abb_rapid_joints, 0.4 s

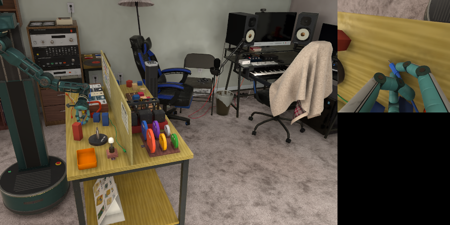R joints -76 39 44 -59 -92 -80, 337 429 843, 32 -13 -94, -88 34 -34, 21, tips 0 29 105, 12 7 150, -11 7 150. Torso joints 713. Base. Camera 2136 408 1792, -84 31 -45, 33 94 3
MoveAbsJ [-75.8,39.0,43.6,-59.3,-92.3,-80.2], vmax, fine, tool0;
g_MoveTo 20.7;
Set_thumb [0.0,29.0,105.0];
Set_index [11.9,6.9,150.4];
Set_middle [-11.5,6.6,149.8];
Set_torso [712.8];
Set_base [0.0,0.0,0.0];

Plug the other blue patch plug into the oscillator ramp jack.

MoveAbsJ [-75.8,38.5,45.8,-59.4,-93.2,-81.7], vmax, fine, tool0;
g_MoveTo 5.4;
Set_thumb [0.0,28.4,103.7];
Set_index [-0.7,-0.9,142.5];
Set_middle [1.1,-1.2,142.0];
